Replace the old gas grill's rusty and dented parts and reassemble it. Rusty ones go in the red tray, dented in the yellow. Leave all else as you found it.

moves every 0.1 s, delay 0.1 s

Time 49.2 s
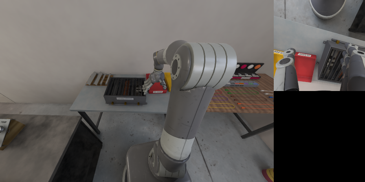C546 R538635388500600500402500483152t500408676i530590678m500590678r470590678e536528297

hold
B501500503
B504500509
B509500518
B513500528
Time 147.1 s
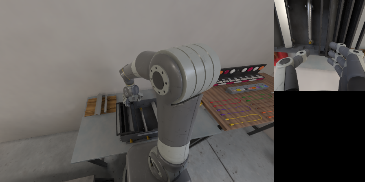C546 R494648366509600501402509483060t500457675i530541678m500541678r470541678e522526289

R449499515500500503500
R449500515500500503500
R448501515500499503500
R449502515500499503500
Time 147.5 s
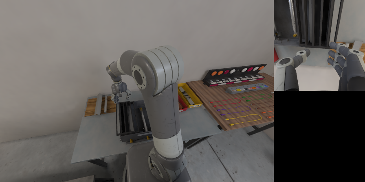C546 R467648374505600500402505483060t500457675i530541678m500541678r470541678e513531299

R449503514500500503500
R449505515501500504500
R449507515
R450509514500500503500
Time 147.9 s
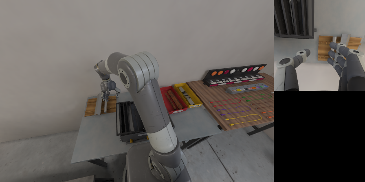C546 R444649380501600500401501483060t500457675i530541678m500541678r470541678e502539309

R450512514500500503500e471526518
R451515515500500503500e470529518
R452519514500500503500e471532518
R455524514500500503500
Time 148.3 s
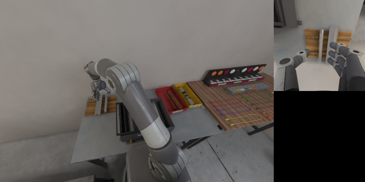C546 R425654386498600499401498483060t500457675i530541678m500541678r470541678e488551318

R459531513501500503500
R465537511501500503500
R475540508
R485539505
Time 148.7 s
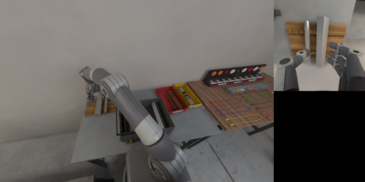C546 R405670391495600498402495483060t500457675i530541678m500541678r470541678e476569326

R493531503
R498520502
R501509502
R502503501500500501500
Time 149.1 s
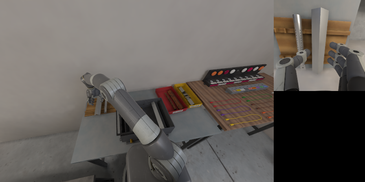C546 R401682392495600499402495483060t500457675i530541678m500541678r470541678e472578329

hold
hold
hold
R500508501500500501500
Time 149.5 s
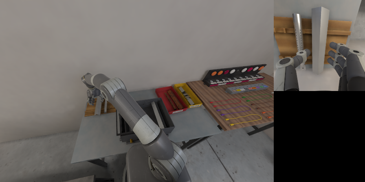C546 R402682392494600499402494483060t500457675i530541678m500541678r470541678e473578329

R500517502500500502500
R500521501
R499519500
R499515499
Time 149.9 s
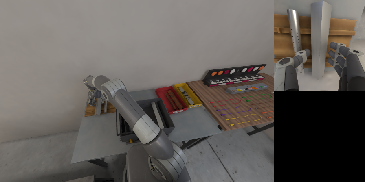C546 R401689393492600499402492483060t500457675i530541678m500541678r470541678e472581331

R500511500t500504500i500496500m500496500r500496500
R501506500t500511500i500488500m500488500r500489500
Rt500511500r500489500
R500500500t500501500i500501500m500501500r500501500
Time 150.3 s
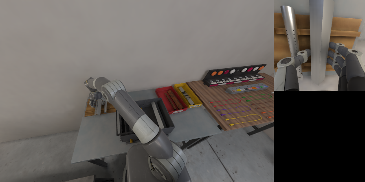C546 R401693393492600499402492483052t500461676i530536678m500536678r470536678e472583331

Rt500513497i500497499m500497499r500497499
Rt500524492i500491497m500491497r500491497
Rt500529490i500486496m500486496r500486496
R500499500t500527491
R500492500t500529490i500483496m500483496r500483496
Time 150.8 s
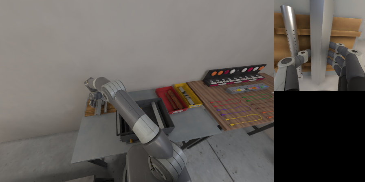C546 R401694393492600499402492483050t500463675i530536678m500536678r470537678e472583331

R500483500t500529491
R500476500
R501472500
R502466499
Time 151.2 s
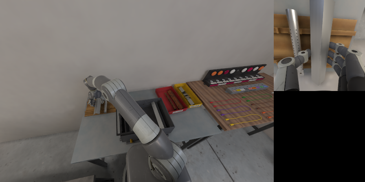C546 R401688393492600499402492483050t500463675i530536678m500536678r470536677e473580330

R504460498
R510458496500500501500
R516461494
R523464492499500501500
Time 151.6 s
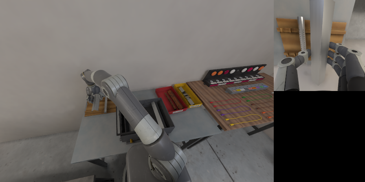C546 R404671392491600499402491483050t500463675i530536678m500536678r470536677e477570327

R529469489
R534473486499500501500
R538477484
R544481483499500501500
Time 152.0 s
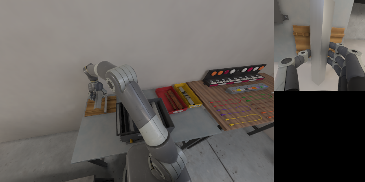C546 R416658387489599499402489483050t500463675i530536678m500536678r470536677e488555321

R547485482499500501500e531469477
R549488481499500501500
R549491480499500501500
R550494480499500501500
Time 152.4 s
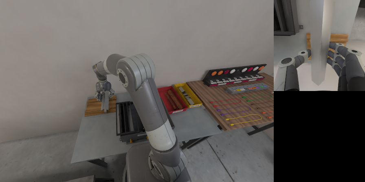C546 R436651379487599498402487483050t500463675i530536678m500536678r470536677e502540311

R550496480499500501500
R550498481499500501500
R550499481499500501500
R550500480499500502500
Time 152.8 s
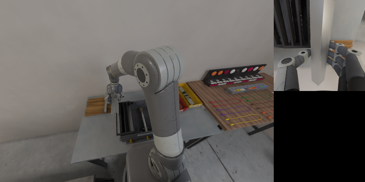C546 R458649370484599498403484483050t500463675i530536678m500536678r470536677e516531300

R549500480
R549500481499500501500
R549501481499500501500
R550503481499500501500
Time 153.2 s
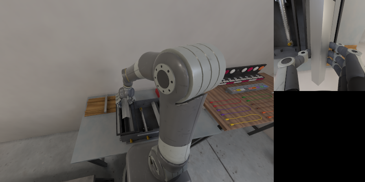C546 R480649361481598498403481483050t500463675i530536678m500536678r470536677e526526288

R550503480499500501500
R549505481499500501500
R548507481499500501500
R543512483499500501500
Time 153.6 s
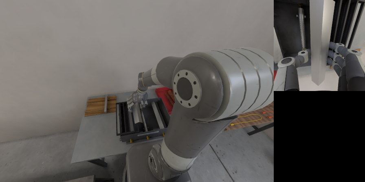C546 R502651353478598497404478483050t500463675i530536678m500536678r470536677e532524277

R534516487
R519518493
R507516498
R501509500
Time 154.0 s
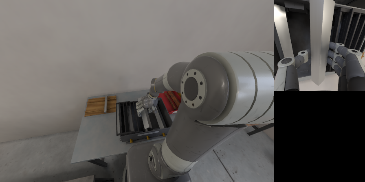C546 R516658347476597497404476484050t500463675i530536678m500536678r470536677e534523276

hold
R500499500500500500500
hold
hold
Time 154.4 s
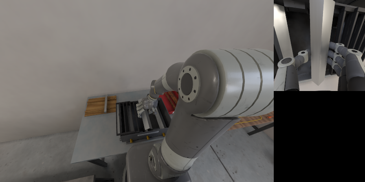C546 R517660347477597496404476484050t500463675i530536678m500536678r470536677e534524278

R500508500
R500518500
R500524501
R501524501
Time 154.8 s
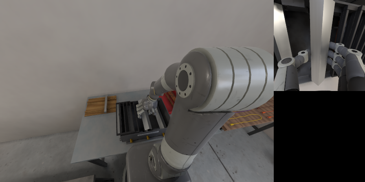C546 R516664347477597496404476484050t500463675i530536678m500536678r470536677e533524282

R501519500
R500514499
R500511499
R500510500t500522494i500487498m500488498r500488498
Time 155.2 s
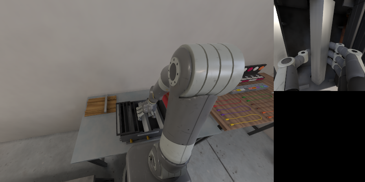C546 R517673347477597496404476484050t500463675i530536678m500536678r470536677e532526291

R500506500t500508498i500496499m500496499r500496499
R500502500t500499500i500501500m500501500r500501500
Rt500498500i500502500m500502500r500502500
Rt500497500i500503500m500503500r500503500
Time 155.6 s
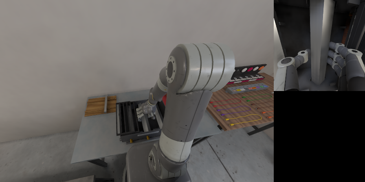C546 R517676347477597496404477484051t500462675i530537678m500537678r470537678e532527294

Rt500497500
Ri500502500
Rt500498500m500501500
Rt500498500m500501500r500501500
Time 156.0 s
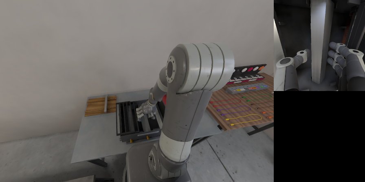C546 R517676347477597496404477484057t500459675i530540678m500540678r470540678e532527294

R500499500t500498501
R500492500
R500485500i500501500
R501478499
R502474500
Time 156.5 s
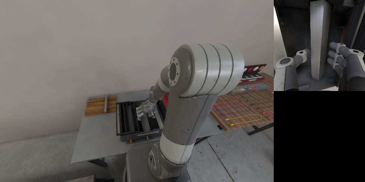C546 R517672347477597497404477484060t500457676i530541678m500541678r470541678e532526291

R503467501
R502462500
R490465498500500498500
R475473496500500496500t500498500i500502500m500503500r500502500
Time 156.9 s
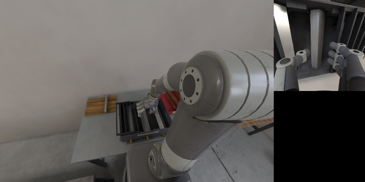C546 R517657347477597497404477484061t500457676i530541678m500541678r470541678e534524277

R461483494500500495500
R453491493500500494500m500502500
R449496491500500494500
R448498491501499494500
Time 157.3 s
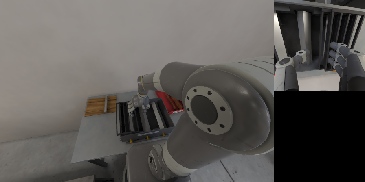C546 R499650344486599498402486484064t500455676i530543678m500543678r470542678e533523269

R452499492501499494500
R459500493501500495500
R470501495501500497500
R481501497500500499500
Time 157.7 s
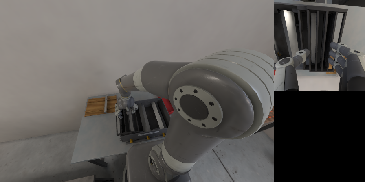C546 R480650341495600499402495483064t500455676i530543678m500543678r470542678e529523274

R492500499500500500500
R498500500
hold
hold
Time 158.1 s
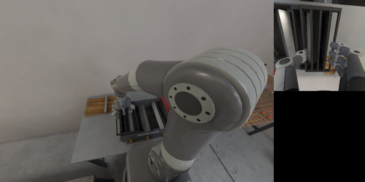C546 R476650340496600499402496483064t500455676i530543678m500543678r470542678e528524276

R500500500
hold
hold
R501507500
R501513499
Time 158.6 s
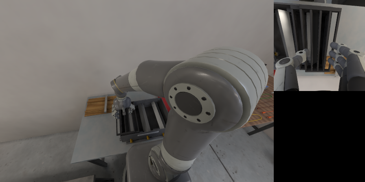C546 R476650340496600499402496483064t500455676i530543678m500543678r470542678e528524276

R501516500
R500516500
R500515500
R500512500
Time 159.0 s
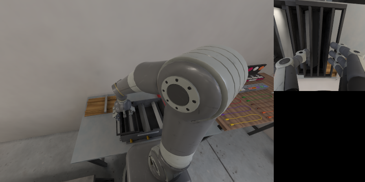C546 R476657340496600499402496483064t500456676i530543678m500543678r470542678e526524280

R501511499
R501512499t500499500i500496500m500496500
Rt500504500i500498500m500498500r500498500
R500511499t500516498i500492499m500492499r500492499
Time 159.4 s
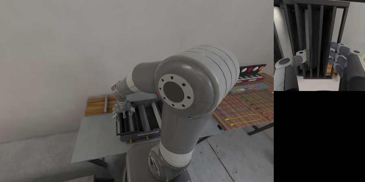C546 R476659340497600500402497483062t500457675i530542678m500542678r470543678e525525283

Rt500527494i500486498m500486498r500486498
Rt500530492i500484497m500484497r500484497
R500510499r500484498
hold
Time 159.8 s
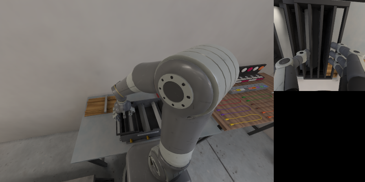C546 R476659340497600500402497483060t500458674i530542678m500542677r470542677e524525283

hold
R501505499
R501500499
R501496499
R501493500
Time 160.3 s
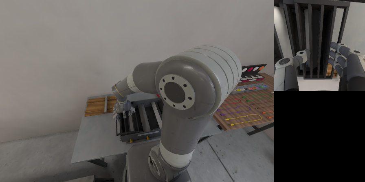C546 R477659340497600500402497483060t500459674i530542678m500542678r470543678e525524282

R500492500
hold
hold
hold
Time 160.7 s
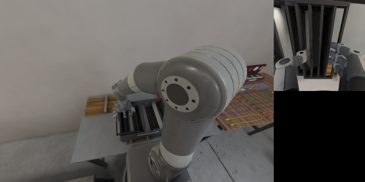C546 R477657340496600499402496483061t500458675i530542678m500542678r470542678e526524280

R505492501
R511488502
R521488504
R530487505
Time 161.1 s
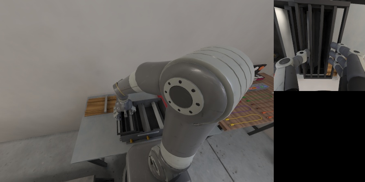C546 R479655340496600499402496483061t500458675i530542678m500542678r470543678e527524278

R536489506
R539493506
R541496507500500499500
R541497508
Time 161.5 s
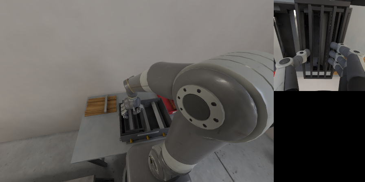C546 R494652343495600499402495483061t500458675i530542678m500542678r470543678e531523272

R541498507
R540498507
R540498507
R541498507501501499500
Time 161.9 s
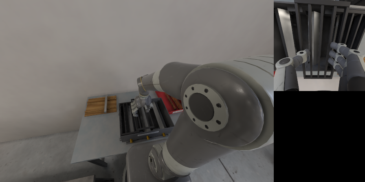C546 R512652346496600499402496482061t500458675i530542678m500542678r470542678e533523270

R541499507
R540500506
R540501507
R539502507
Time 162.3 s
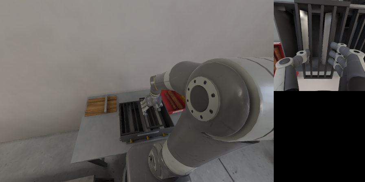C546 R530653349496600500402496483061t500458675i530542678m500542678r470542678e535523271

R534504506
R528506505
R519507503
R510506501
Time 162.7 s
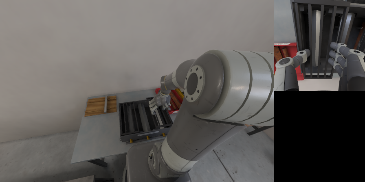C546 R546656352496600500402496483061t500458675i530542678m500542678r470542678e536523277

R503503500
R500499500501500499500
hold
hold
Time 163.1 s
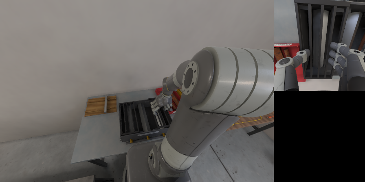C546 R548659352497600501401497483061t500458675i530542678m500542678r470542678e536524279

R500501500
R500506500
R499508499
R499508499
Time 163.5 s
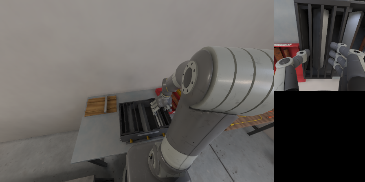C546 R548660352497600501401497483061t500458675i530542678m500542678r470542678e536524281

R500506500
R501506500t500522495i500488498m500488498r500488498
Rt500508499i500496500m500496500r500496500
Rt500499500i500501500m500501500r500501500
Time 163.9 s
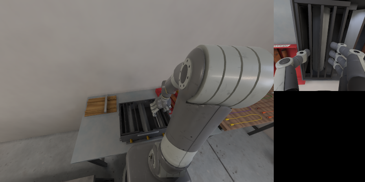C546 R548665353497600501401497483061t500458675i530542678m500543678r470543678e536525284

Rt500499500i500502500m500502500r500502500
Rt500499500i500501500m500501500r500501500
hold
Ri500501500
R500499499
R500493499t500498500
R499486500500500499500
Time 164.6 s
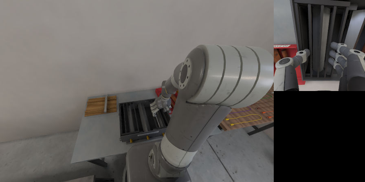C546 R548664352497600501401497483063t500457675i530543678m500544678r470544678e536525284

R496480500
R491480498t500499500i500499500m500499500
R480484496r500499500
R468489494t500499501
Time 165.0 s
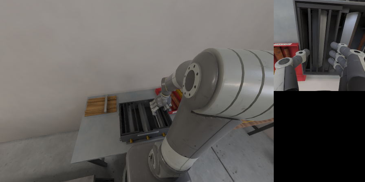C546 R546657352498600501401498483065t500456675i530544678m500544678r470544678e536523277

R459493494
R455495493499500501500
R453496491
R452497491
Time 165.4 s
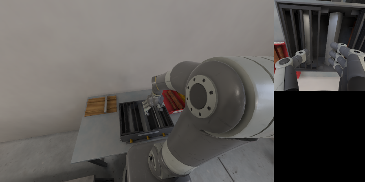C546 R529653349498600501401498483065t500454676i530543678m500543678r470543678e534523271

R452498491
R451499492499500502500
R451500492
R452500492
